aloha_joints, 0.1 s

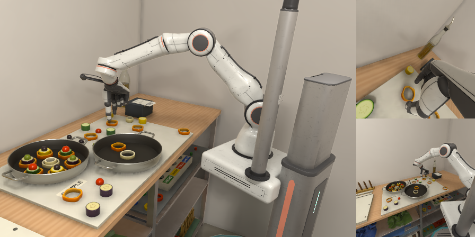R joints -34 40 76 -63 79 80, 695 275 69, 0 0 -100, 64 -77 0, 41, tips 21 24 177, 22 110 178, 9 62 105, -14 57 94, -30 55 85. Torso joints 530. Base. Camera -501 1053 599, 65 -68 -35, -70 -71 8
[-0.599, 0.700, 1.324, -1.101, 1.370, 1.393, 0.30, 0.021, 0.024, 0.177, 0.022, 0.110, 0.178, 0.009, 0.062, 0.105, -0.014, 0.057, 0.094, -0.030, 0.055, 0.085, 0.530, 0.000, 0.000, 0.000]

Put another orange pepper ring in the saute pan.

[-0.599, 0.704, 1.341, -1.108, 1.331, 1.424, 0.30, 0.021, 0.024, 0.177, 0.022, 0.110, 0.178, 0.009, 0.062, 0.105, -0.014, 0.057, 0.094, -0.030, 0.055, 0.084, 0.530, 0.000, 0.000, 0.000]
